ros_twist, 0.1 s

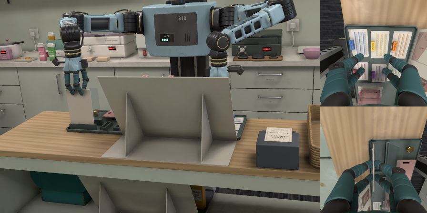R 555 -275 163, 0 0 -100, -100 1 0, 0, tips 19 -7 131, 19 7 131, -19 7 131, -19 -7 131. L 436 247 101, 0 0 -100, 100 1 0, 43, tips 19 29 131, 19 -30 131, -19 -29 131, -19 30 131. Base. Camera 1896 513 555, -90 -31 -30, -30 95 -7

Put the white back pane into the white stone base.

right_twist: {linear: {x: -0.014, y: 0.047, z: 0.099}, angular: {x: 0.00, y: 0.00, z: 0.00}}
right_gripper: {position: 0.001}
right_thumb: {thumb_x: 0.000, thumb_y: 0.027, thumb_z: -0.018}
right_index: {index_x: 0.000, index_y: -0.022, index_z: -0.044}
right_middle: {middle_x: 0.000, middle_y: -0.030, middle_z: -0.037}
right_ring: {ring_x: 0.000, ring_y: 0.020, ring_z: -0.045}
left_twist: {linear: {x: 0.000, y: 0.000, z: 0.000}, angular: {x: 0.00, y: 0.00, z: 0.00}}
left_gripper: {position: 0.043}
left_thumb: {thumb_x: 0.000, thumb_y: 0.000, thumb_z: 0.000}
left_index: {index_x: 0.000, index_y: 0.000, index_z: 0.000}
left_middle: {middle_x: 0.000, middle_y: 0.000, middle_z: 0.000}
left_ring: {ring_x: 0.000, ring_y: 0.000, ring_z: 0.000}
cmd_vel: {linear: {x: 0.000, y: 0.000}, angular: {z: 0.00}}
